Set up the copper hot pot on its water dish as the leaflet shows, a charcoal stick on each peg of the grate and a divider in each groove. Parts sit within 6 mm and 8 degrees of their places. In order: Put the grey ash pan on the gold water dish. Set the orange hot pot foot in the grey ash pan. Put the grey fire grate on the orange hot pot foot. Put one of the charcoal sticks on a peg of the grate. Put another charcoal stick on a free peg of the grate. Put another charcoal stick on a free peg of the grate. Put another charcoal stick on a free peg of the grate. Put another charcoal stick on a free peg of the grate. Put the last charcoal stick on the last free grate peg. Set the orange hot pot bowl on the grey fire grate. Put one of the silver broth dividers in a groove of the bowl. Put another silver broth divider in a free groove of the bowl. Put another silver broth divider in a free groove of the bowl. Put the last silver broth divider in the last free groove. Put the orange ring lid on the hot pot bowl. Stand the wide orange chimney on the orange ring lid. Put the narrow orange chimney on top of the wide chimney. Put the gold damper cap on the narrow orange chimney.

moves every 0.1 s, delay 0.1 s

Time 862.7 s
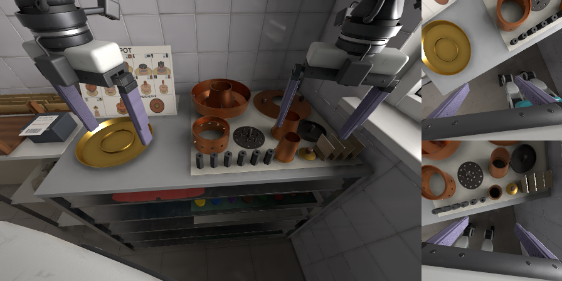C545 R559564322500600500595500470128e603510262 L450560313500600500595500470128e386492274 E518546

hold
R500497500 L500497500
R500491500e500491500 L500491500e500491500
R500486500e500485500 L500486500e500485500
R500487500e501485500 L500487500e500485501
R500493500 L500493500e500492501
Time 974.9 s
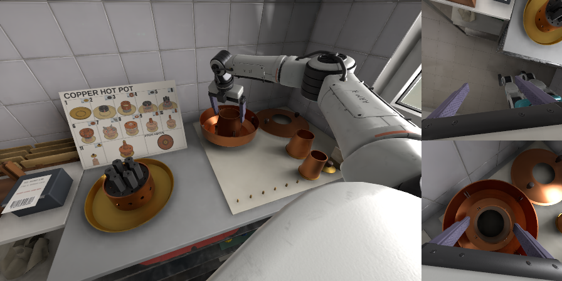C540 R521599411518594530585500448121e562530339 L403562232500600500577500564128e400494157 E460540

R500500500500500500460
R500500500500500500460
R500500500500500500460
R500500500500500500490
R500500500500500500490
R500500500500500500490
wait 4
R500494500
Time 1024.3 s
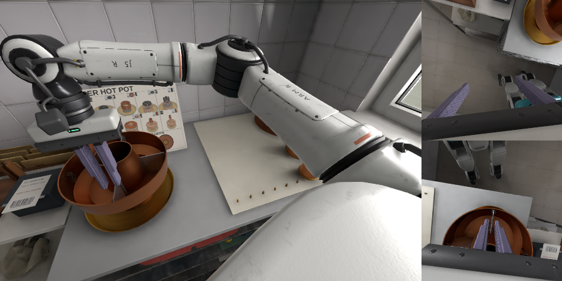C540 R442579307504599491405501468020e513521329 L403562232500600500577500564128e401494157 E460540

R538491511502500498500
R549501514503499497500
R554506516504499496500
R555506516504500496500
R554506515503500496500
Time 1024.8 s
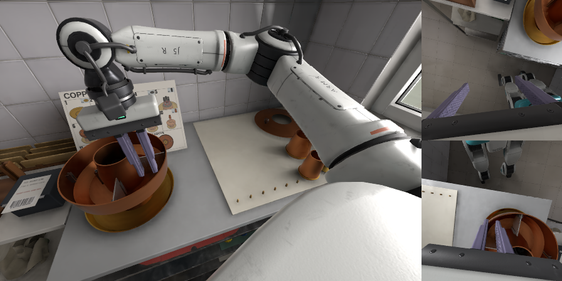C540 R468578315508600497406507467020e534520336 L403562232500600500577500564128e400494157 E460540

R555506515503499495500
R555507516504499495500
R554507516504499496500e546502500
R555506516504500496500
R555505516503500496500
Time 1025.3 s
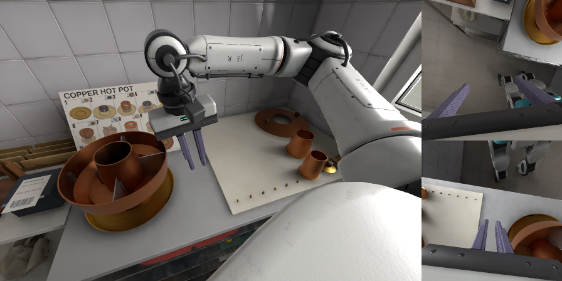C540 R497582323514599505407515467020e560523338 L403562232500600500577500564128e400494157 E460540

R555506516503499495500
R555506515504499495500
R554506515504500496500
R554506516504500496500
R554506516504500496500
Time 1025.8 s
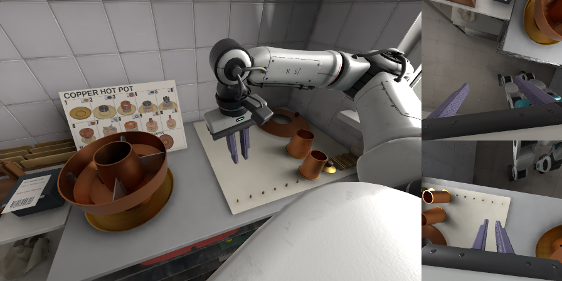C540 R524585331520597511408522468020e582528333 L403562232500600500577500564128e400494157 E460540

R554505516504499495500
R555505516504499495500
R555506515504500496500
R554506515504500496500
R554505516504499496500
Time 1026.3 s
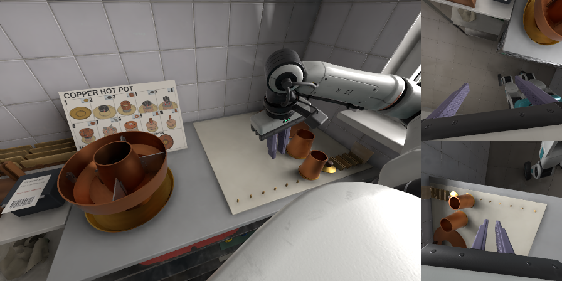C540 R556588340527595518410532469020e610539311 L402562232500600500577500564128e400494157 E460540

R554505516504499496500
R554506515504500496500e526505455
R554506516504500496500e522494455
R554505516505499496500e518486456
R554504516505499496500e514487457
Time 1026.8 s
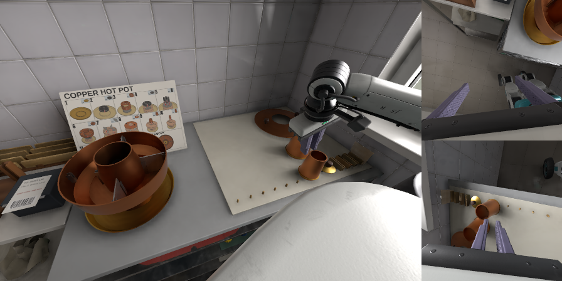C540 R583591348532592524413538470020e622541292 L402563232500600500577500564128e400494157 E460540

R554504517505500496500e511494462
R554505517505500496500e507498468
R554506516504499496500e505500472
R553505516504499497500
R553505516505499497500
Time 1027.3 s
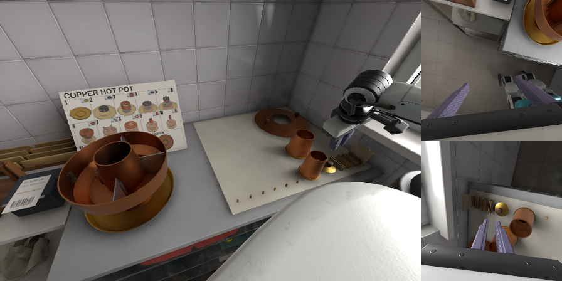C540 R613594356538587531416547473020e627538273 L402562232500600500577500564128e400494157 E460540

R554505516505500496500e502501483
R553506516505500496500e501505489
R549510516504499497500
R543513514504499497500
R529514510
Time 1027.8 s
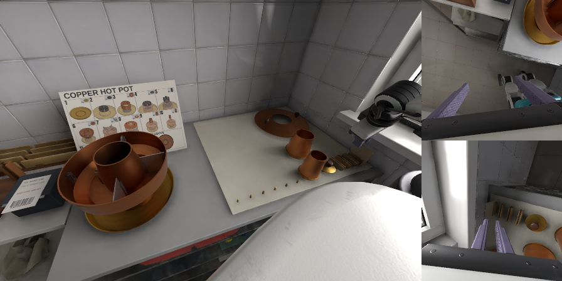C540 R643598365543582538420554476020e627538265 L403562232500600500577500564128e400494157 E460540

R515512506502500499500
R505507504502500499500
hold
hold
hold
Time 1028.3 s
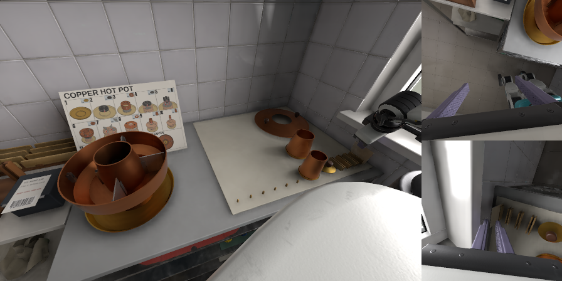C540 R647602366545580540420556477020e627539265 L403562232500600500577500564128e400494157 E460540

hold
hold
R499500501
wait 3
R503504501499499501500
R506508502498498501500
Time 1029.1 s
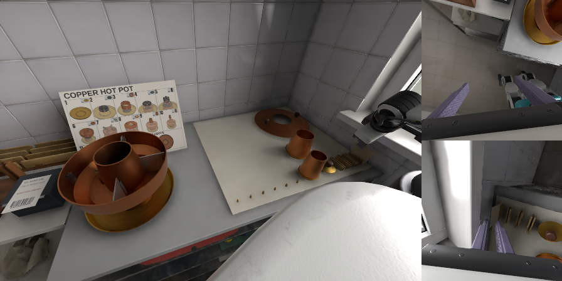C540 R647602367544580540420555476020e627539266 L403562232500600500577500564128e400494157 E460540

R507510503498498501500e500504502
R506511502e500505502 Le500502500
R506510502e500503501
R506509502e500502502 Le499501500
R506509502
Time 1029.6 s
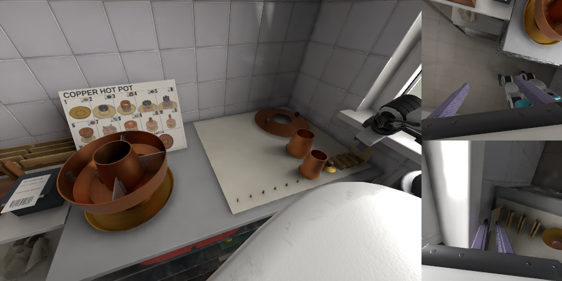C540 R651607368542582539420554474020e627540267 L403561232500600500577500564128e400494157 E460540

R505509502
R504508502
R504506501
hold
hold
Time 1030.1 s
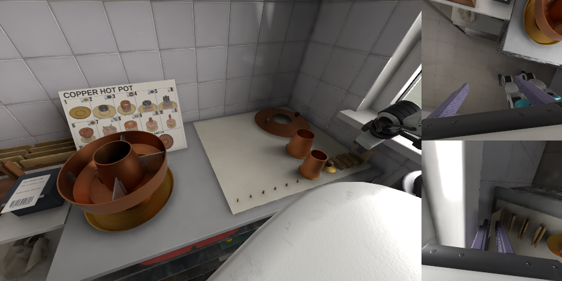C540 R653611369542582539420554474020e627540269 L402562232500600500577500564128e400494157 E460540

R500500500500500500496
hold
hold
hold
hold
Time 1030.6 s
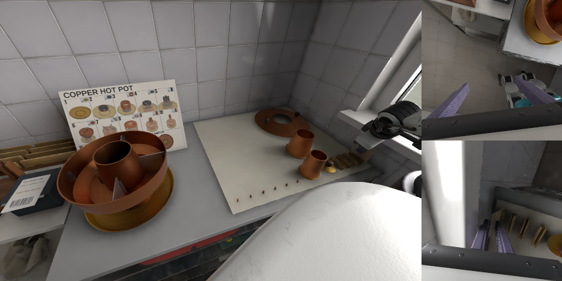C540 R653611369542582539420554474016e627540269 L403562232500600500577500564128e400494157 E460540

R500500500500500500496
hold
R502501500500500499496
hold
R503501501500500499496
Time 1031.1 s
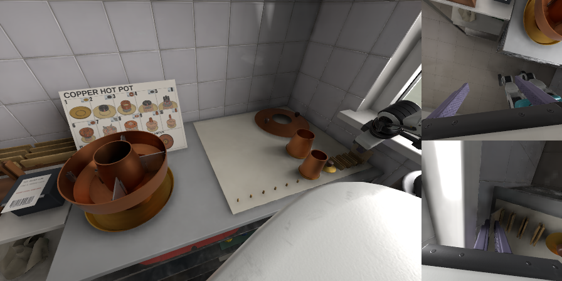C540 R652611369542582539420554474014e627540269 L403562232500600500577500564128e400494157 E460540

hold
hold
R505501501500499499500
R506500501500499500500
R506498501
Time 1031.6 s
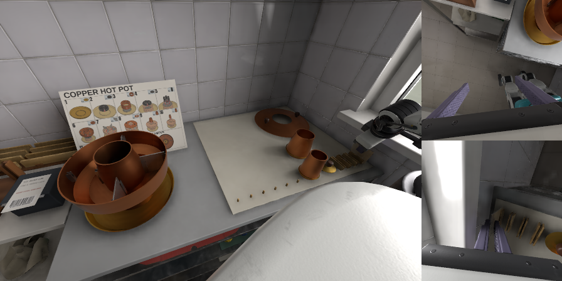C540 R653611369540583539419552473013e627540269 L403562232500600500577500564128e400494157 E460540

R505496501
R504494501501500498500
R502493500500500499500
R501494499499500501500
R501495499499500503497
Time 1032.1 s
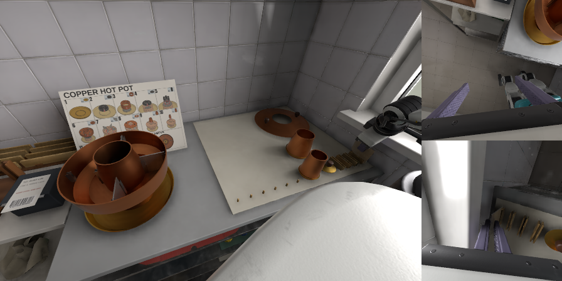C540 R652608369538585538417549472012e627540269 L403562232500600500577500564128e400494157 E460540

R499495499498500506497
R496494498497500508497
R494494498497500510500
R493494498496500512497e499504504
R490492497496500513500e499505507
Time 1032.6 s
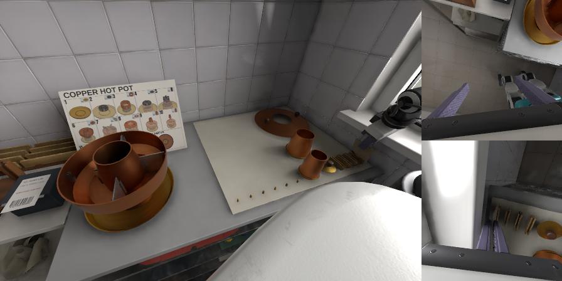C540 R649606367521592532410531470004e627541271 L403562232500600500577500564128e400494157 E460540

R491490497496499512500
R492488497497499509497
R495484499498500505500
R497472500
R497461500500500500505
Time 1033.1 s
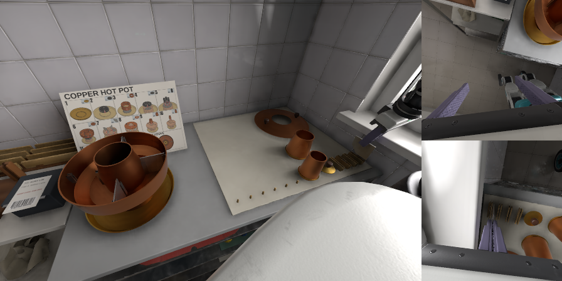C540 R646600366508596528407517469002e626541274 L403563232500600500577500564128e400494157 E460540

R488457498500499500500e499491501
R476461495500497500500e500494498
R462473493499494500500e501498496
R451484491499491501500
R446492492499490502500
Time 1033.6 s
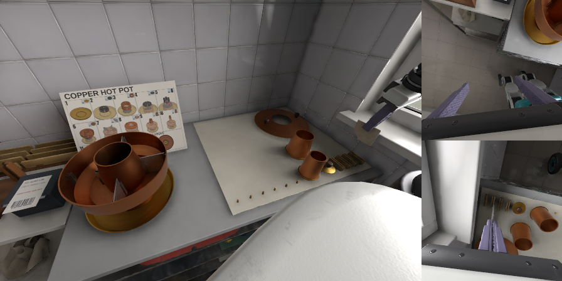C540 R630581363506596528410517461002e627538272 L403564232500600500577500564128e400494157 E460540

R445496491499490502500
R444497490499490502500e500503500
R444497490499490502500e499503505
R444497490499490502500e499502508
R444497491498490501500e498499514
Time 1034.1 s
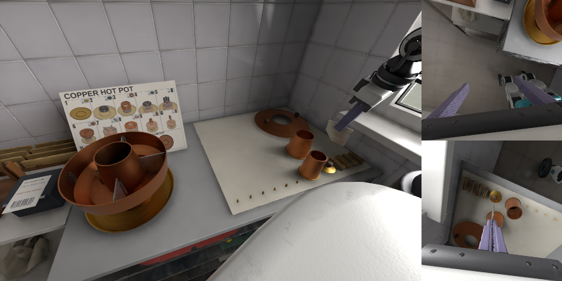C540 R600578358499596528418515445002e627537273 L402562232500600500577500564128e400494157 E460540

R444497491499491501500e497500518
R445498490499491502500
R445497490499490502500
R449497491499491502500
R468498494499494501500
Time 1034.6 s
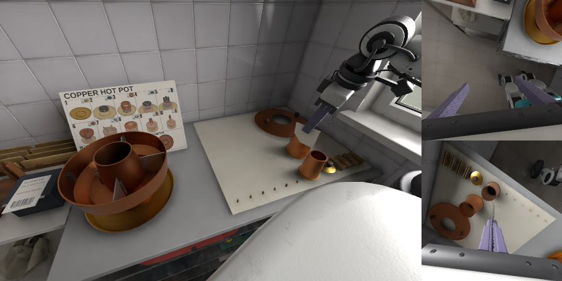C540 R571576353493596525428513431002e624536284 L402562232500600500577500564128e400494157 E460540

R489499498
hold
hold
R477498496500496501500
R454496492500493501500
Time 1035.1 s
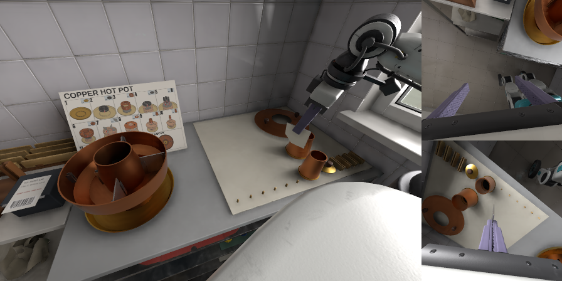C540 R564576352490597524431511428002e623536288 L402562232500600500577500564128e400494157 E460540

R445495491499491500500e483503542
R445494491499490501500
R445493490499490501500
R446493489499491501500
R445492490499491501500
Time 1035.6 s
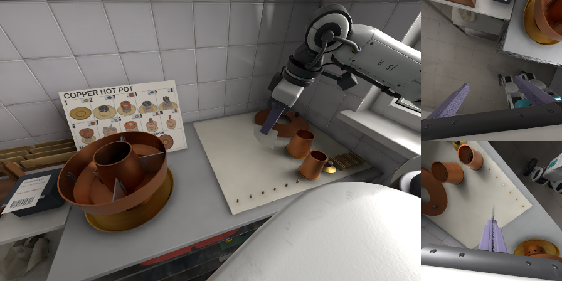C540 R535572346486597521445510417002e610536312 L402562232500600500577500564128e400494157 E460540

R446492490499490501500
R446491490499490501500
R446490490499491501500
R446490490499491501500
R447489490499491501500e450493524
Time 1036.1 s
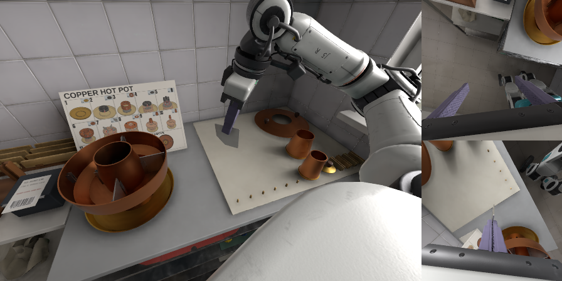C540 R505567341482597516460508409002e584536332 L403562232500600500577500564128e400494157 E460540

R447489490499491501500e450490519
R447488490500490501500e454483513
R447488490500490501500e456478508
R447486491499491501500e456477504
R447486490499491501500
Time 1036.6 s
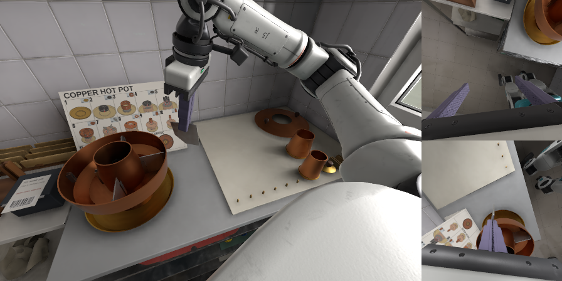C540 R476560335480597511477506403002e557526339 L402562232500600500577500564128e400494157 E460540

R448487490499491501500
R447486490499491502500
R447486490499490502500
R448487490500490501500
R448487491500491501500
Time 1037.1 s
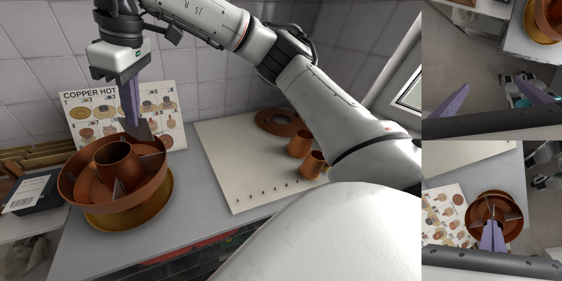C540 R448553329478598504495503400002e530519335 L402562232500600500577500564128e400494157 E460540

R447486491500491501500
R447487491499491501500
R447490490499490502500
R448496491499489502500
R456511493500488501500
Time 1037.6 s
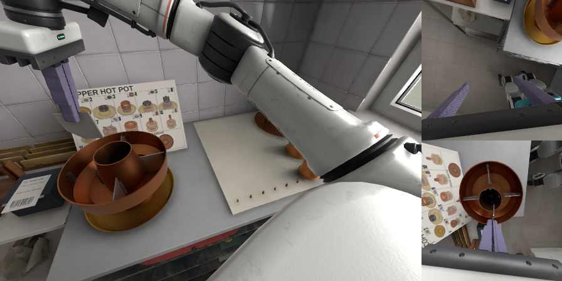C540 R419548324478597498513501401002e502513319 L402562232500600500577500564128e400494157 E460540

R466527494500488501500
R480539497500489501500
R492542500499491501500
R498534501499494501500
R500522501499496501500
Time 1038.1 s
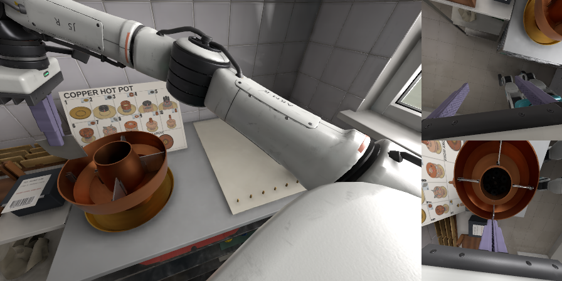C540 R409564322478597493530500405002e495520314 L403562232500600500577500564128e400494157 E460540

R501510500
hold
hold
hold
R500506501
R500513501500501500500
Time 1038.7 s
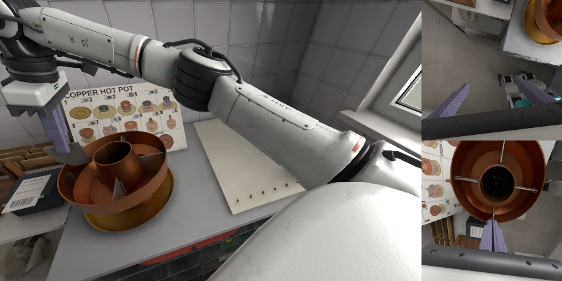C540 R409568322477597492533500405002e496524317 L403562232500600500577500564128e400494157 E460540

R500519501
R500520501
R500520500
R500520499
R500520500
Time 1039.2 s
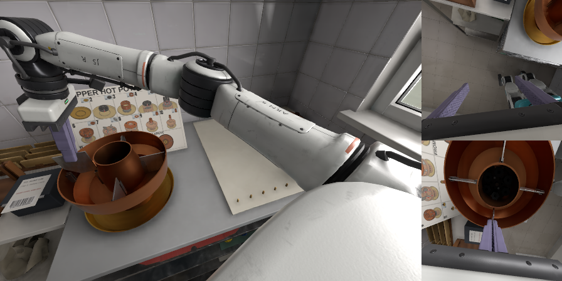C540 R409579322477597492532500405002e498530320 L403562232500600500577500564128e400494157 E460540

R501520501
R500519501
R500519500
R500515500
R500510500
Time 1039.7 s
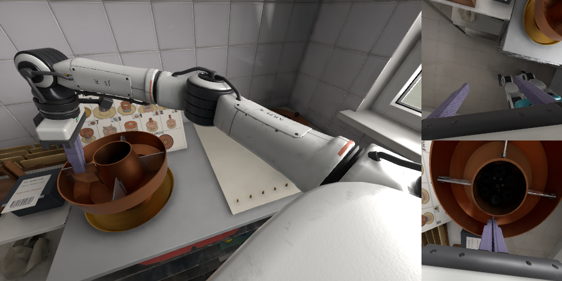C540 R409589322477597492532500405002e499536321 L403562232500600500577500564128e400494157 E460540

R500505500
hold
hold
hold
R500499500500500500514
hold
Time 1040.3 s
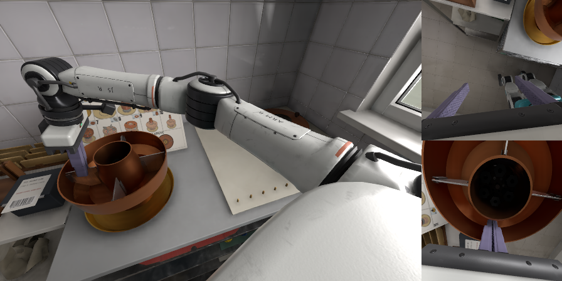C540 R409591322477597492532500405002e499536321 L403562232500600500577500564128e400494157 E460540

hold
R500500500
hold
hold
hold
